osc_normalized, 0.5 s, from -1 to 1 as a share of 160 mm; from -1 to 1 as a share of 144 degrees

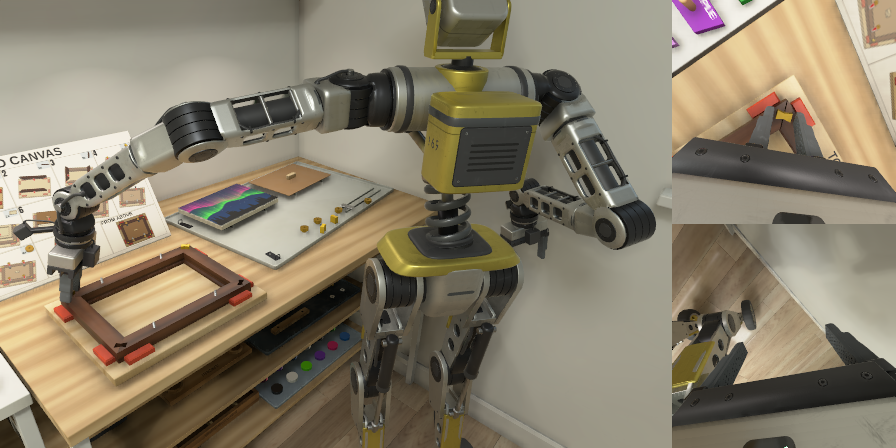R 113 -308 -16, -1 -20 -98, 11 -97 20, 110. L 51 788 59, 4 26 -96, 99 -13 0, 29. Base. Camera -822 446 637, 86 -21 -46, -22 -98 4

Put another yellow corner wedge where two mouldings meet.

[0.000, 0.000, 0.000, 0.000, 0.000, 0.000, -1.00, 0.005, -0.008, 0.072, 0.000, 0.000, 0.000, 0.49, 0.000, 0.000, 0.000]
